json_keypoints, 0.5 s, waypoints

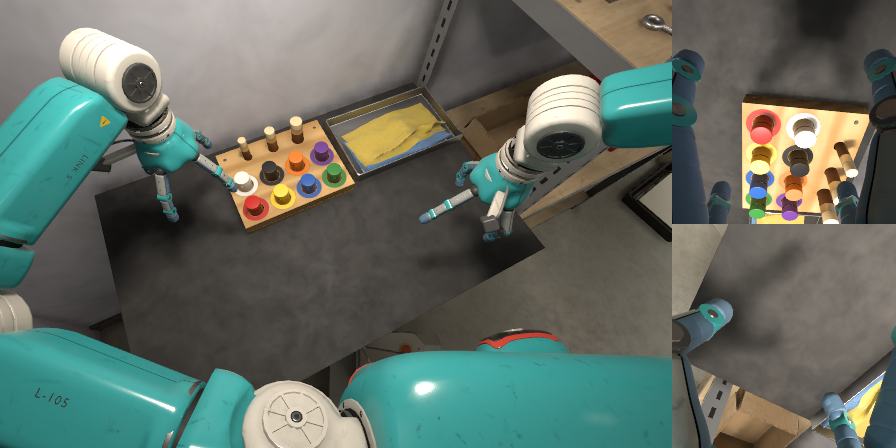R 370 1 171, 1 0 -100, 95 30 1, 92, tips 0 -53 123, 96 0 108, 0 52 123, -96 0 109. L 404 483 176, 1 0 -100, 19 98 0, 126, tips 0 73 123, 73 0 123, 0 -73 123, -73 0 123. Base. Camera 122 248 642, 41 -3 -91, 2 -100 4
{"right": {"points": [368.8, 0.6, 291.3, 316.2, -16.3, 171.0, 422.8, 17.7, 171.7], "thumb": [0.0, -53.0, 122.9], "index": [96.4, 0.0, 108.4], "middle": [0.0, 52.4, 123.4], "ring": [-95.7, 0.0, 109.1]}, "left": {"points": [403.1, 482.7, 296.3, 417.8, 554.3, 176.4, 390.3, 410.8, 176.2], "thumb": [0.0, 73.1, 123.0], "index": [72.8, 0.0, 122.9], "middle": [0.0, -73.0, 123.0], "ring": [-72.9, 0.0, 123.0]}, "base": [0.0, 0.0, 0.000]}

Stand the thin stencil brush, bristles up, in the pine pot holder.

{"right": {"points": [369.0, 0.5, 291.2, 316.2, -16.5, 170.9, 423.3, 17.7, 171.6], "thumb": [0.0, -53.0, 123.3], "index": [96.1, 0.0, 108.6], "middle": [0.0, 52.7, 123.4], "ring": [-96.7, 0.0, 108.5]}, "left": {"points": [375.4, 493.7, 300.0, 387.4, 564.9, 179.4, 365.1, 420.5, 180.5], "thumb": [0.0, 72.8, 122.6], "middle": [0.0, -72.8, 122.7], "ring": [-72.8, 0.0, 123.1]}, "base": [0.3, 0.0, 0.000]}
